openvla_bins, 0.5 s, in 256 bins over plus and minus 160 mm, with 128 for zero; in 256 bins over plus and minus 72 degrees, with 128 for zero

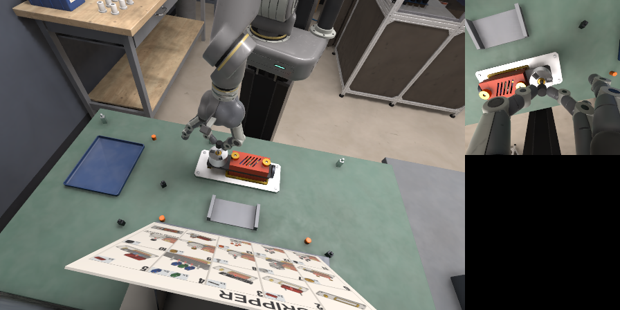R -39 -40 651, -12 58 81, -89 -43 18, 15, tips 0 -21 175, 30 95 176, 0 17 176, -30 94 177. Base. Camera 641, 9 -59 -80

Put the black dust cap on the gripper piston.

126 133 128 138 132 126 0 128 128 128 128 128 128 128 128 128 128 128 128 128 128 128
